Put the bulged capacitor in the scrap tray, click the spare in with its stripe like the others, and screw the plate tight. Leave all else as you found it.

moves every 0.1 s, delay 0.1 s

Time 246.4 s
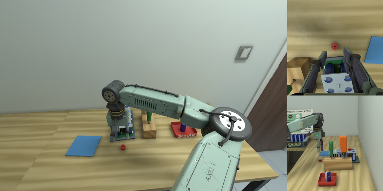C531 R471621344500600500401500489044e554569308

R500510500500491500500
hold
hold
R500509500
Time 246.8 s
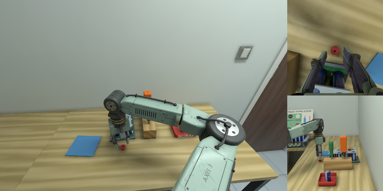C531 R471629344500600500406500466044e554575309

R501518500
R501519500
R500514500
R500509500
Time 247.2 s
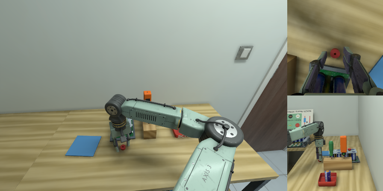C531 R472635344500600500406500466044e555578309

R500505500500500500473
hold
hold
hold
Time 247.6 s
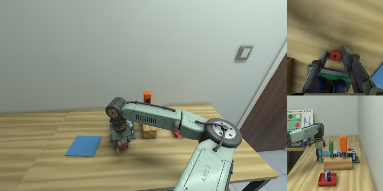C531 R472637344500600500406500466038e555579309

hold
hold
hold
hold
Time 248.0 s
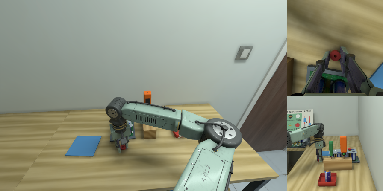C531 R472637344500600500406500466026e555579309

hold
R500499500
R500497500500497500500
R500488500500479500500e499495500
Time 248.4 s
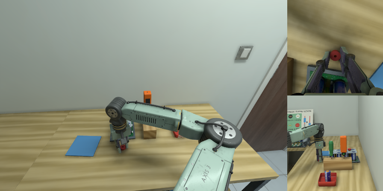C531 R472637344500600500406500465026e555579309

R500478500500459500500e499494500
R500471500500449500500e498495501
R500470500499448500500e497495502
R500470500500448500500e497491501
